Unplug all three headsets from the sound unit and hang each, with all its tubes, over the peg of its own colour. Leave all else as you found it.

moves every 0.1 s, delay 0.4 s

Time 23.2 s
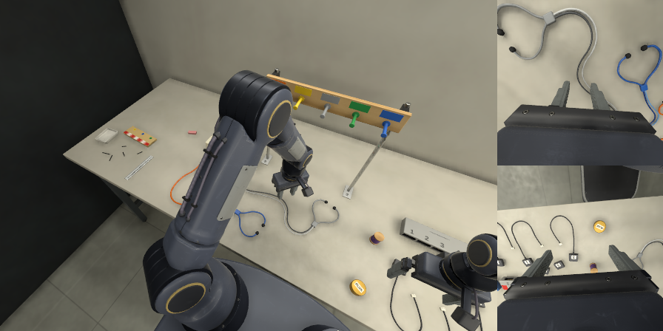C552 R595653271500600500412500547110e577539218 L529684350500600500405500469040e498559319

L499513499
L499508499
hold
hold
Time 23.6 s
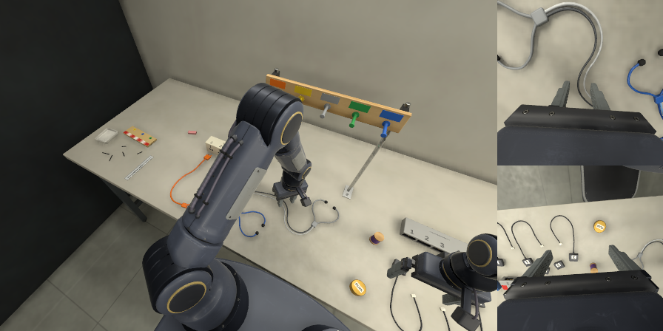C552 R594653270500600500412500547110e577539217 L530694349499600500404499471040e504566323

hold
hold
hold
L498500499
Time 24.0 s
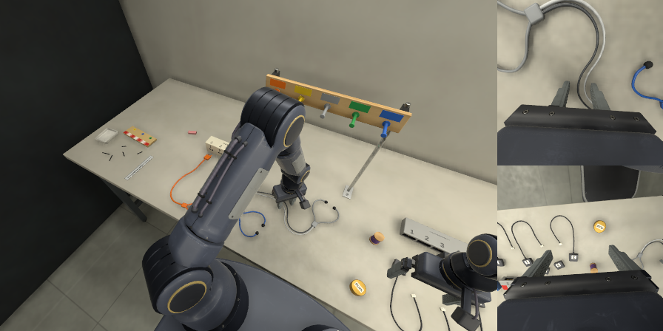C552 R595653270500600500412500547110e577539217 L530696349500600500404499471040e504568324

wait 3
L499500500
L499501500
hold
L499499500
hold
hold
L499500499
hold
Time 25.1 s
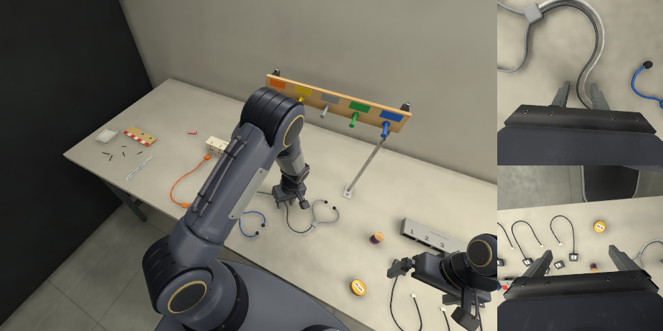C552 R595653271500600500412500547110e577539218 L530696349500600500404500471040e504568324

hold
L500499499500500500466
hold
hold
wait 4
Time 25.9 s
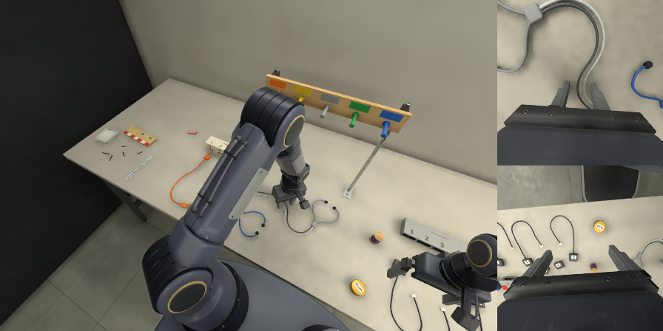C552 R595653270500600500412500547110e577539217 L530696349499600500404499471040e505568324

hold
L499496500501499499500
L499486499501497499500
L499473498501494499500
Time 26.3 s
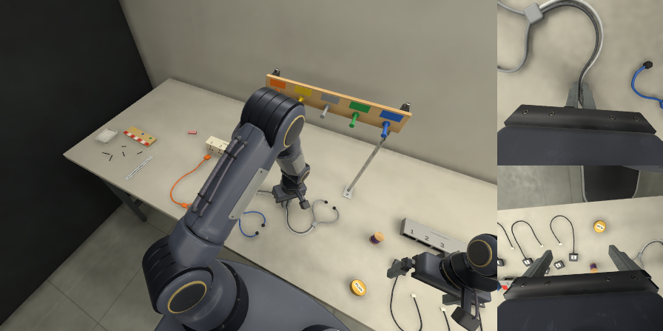C552 R595653270500600500412500547110e577539217 L530696349499600500404499471006e505568324

L498459497502491498500
L497450496503489498500
L497446495502489497500
L497444494502488497500
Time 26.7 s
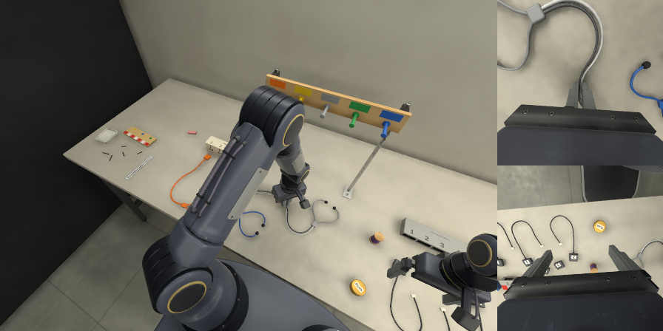C552 R594653270500600500412500547110e577539217 L530691348501600501406501467006e502563320

L496444494502488498500
L497445493502488498500
L497444494502488498500
L497445494502488498500
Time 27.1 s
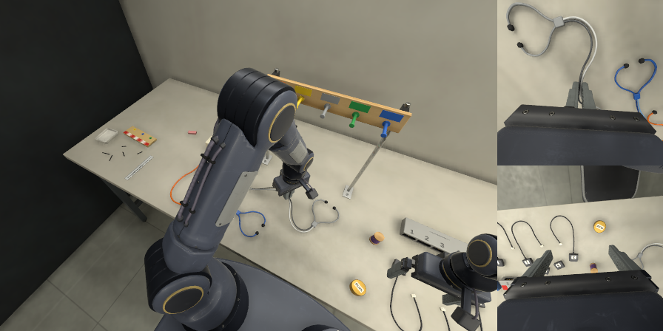C552 R595653270500600500412500547110e577539218 L529668346504600505413506451006e492548308

L497444494502488498500
L497444494502488498500
L498444495503488498500
L500445495503488498500
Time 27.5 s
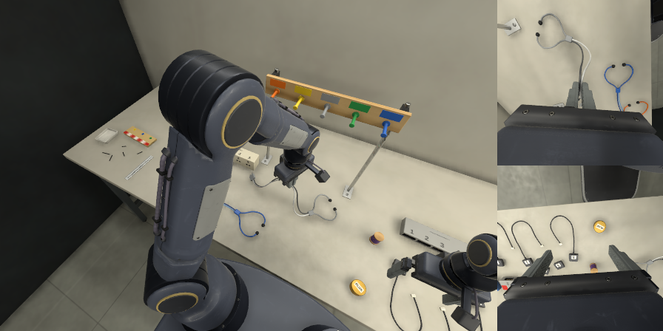C552 R595653271500600500412500547110e578539218 L528644344507599509423511437006e479539295

L502443495502488497500
L504445496502488497500
L508447500502488497500
L513453506501490497500
